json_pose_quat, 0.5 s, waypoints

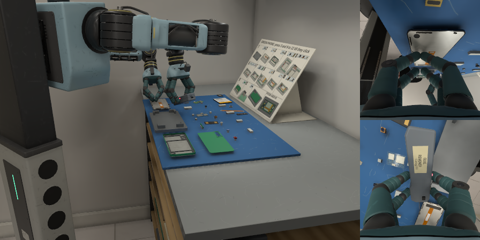R 439 -135 73, -8 -23 -97, -94 35 -1, 31, tips 19 -24 131, 19 24 131, -19 27 131, -19 -24 130. L 470 42 42, -40 -50 -77, 78 -63 1, 0, tips 18 8 130, 19 -6 129, -19 -8 130, -19 9 131. Base. Camera -466 -881 401, 72 60 -33, 64 -77 -1
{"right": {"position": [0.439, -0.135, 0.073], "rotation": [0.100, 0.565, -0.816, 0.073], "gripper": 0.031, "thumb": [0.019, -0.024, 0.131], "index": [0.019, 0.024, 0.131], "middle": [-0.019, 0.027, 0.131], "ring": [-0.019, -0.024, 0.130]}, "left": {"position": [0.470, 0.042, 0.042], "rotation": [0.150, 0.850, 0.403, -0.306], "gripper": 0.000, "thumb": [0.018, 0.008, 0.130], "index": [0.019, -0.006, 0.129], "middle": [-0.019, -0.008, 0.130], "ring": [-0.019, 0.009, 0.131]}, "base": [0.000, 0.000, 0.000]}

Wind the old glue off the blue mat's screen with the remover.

{"right": {"position": [0.430, -0.146, 0.078], "rotation": [0.104, 0.565, -0.815, 0.075], "gripper": 0.017, "thumb": [0.020, -0.005, 0.124], "index": [0.018, -0.009, 0.115], "middle": [-0.020, -0.003, 0.120], "ring": [-0.020, 0.007, 0.116]}, "left": {"position": [0.470, 0.042, 0.038], "rotation": [0.148, 0.849, 0.403, -0.307], "gripper": 0.002, "thumb": [0.019, 0.009, 0.131], "index": [0.019, -0.009, 0.130], "middle": [-0.019, -0.008, 0.131]}, "base": [0.000, 0.000, -0.001]}
